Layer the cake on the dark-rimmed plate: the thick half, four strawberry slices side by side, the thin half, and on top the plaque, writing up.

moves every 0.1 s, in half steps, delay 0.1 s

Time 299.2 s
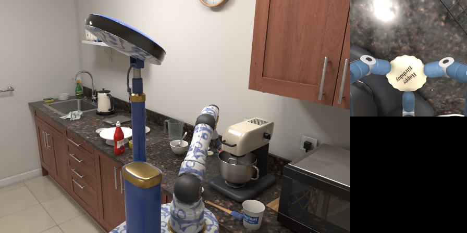C519 R551690655496600493553508584047t500465636i526515633m474515632e537621580

B500518500
Ri493496497m508493496 B501520500
B501522501
B500525501
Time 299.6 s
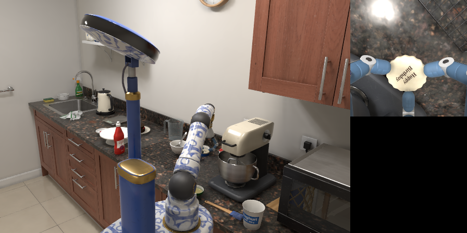C519 R545690661496600493553508584047t500465636i526515633m474515632e531621587

B500527500
B500529500
B500531500
B500534500
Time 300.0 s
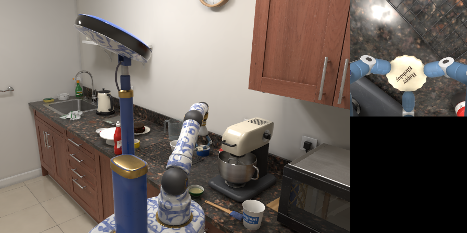C519 R536690671496600493553508584047t500465636i526515633m474515632e522621596

B501536501
B501537501
B501539500
B500541500
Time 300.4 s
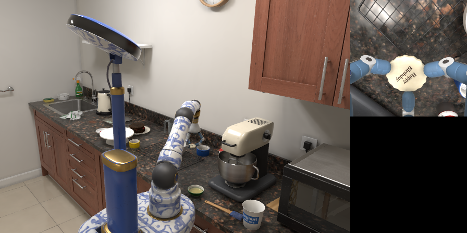C519 R525690682496600493553508584047t500465636i526515633m474515632e511621608

B500543501
B500544501
B501546500
B501547500
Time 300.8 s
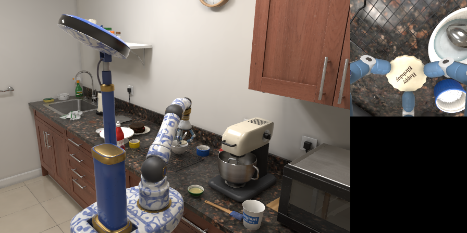C519 R511690696496600493553508585047t500465636i526515633m474515632e497621622

B501548501
B500550501
Rt500509496i494496497m509493495 B500551500
B500551500
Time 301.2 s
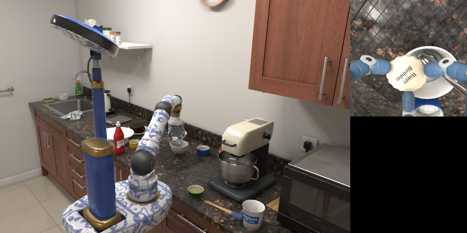C519 R496690712496600493553508585047t500465636i526515633m474515632e482621637

B501552501
B501553501
B501553501
B500553500
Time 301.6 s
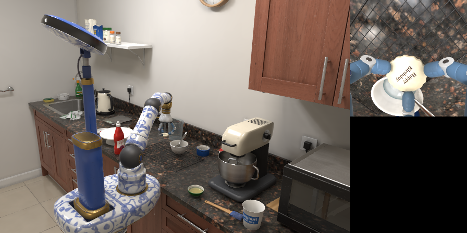C519 R479690729496600493552508585047t500465636i526515633m474515632e466621654

B500554500
B501554500
B501554501
B501554501
